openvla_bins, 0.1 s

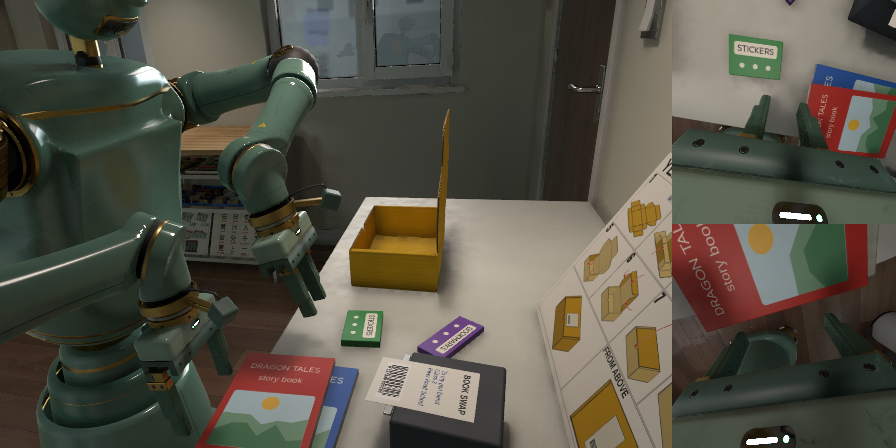R -173 223 611, 20 92 33, -25 37 -90, 100. L -35 112 687, 37 89 26, -26 37 -89, 36. Base. Camera 440, -6 -93 -37

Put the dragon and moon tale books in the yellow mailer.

132 128 127 128 128 128 232 128 128 128 128 128 128 83 128 128 128
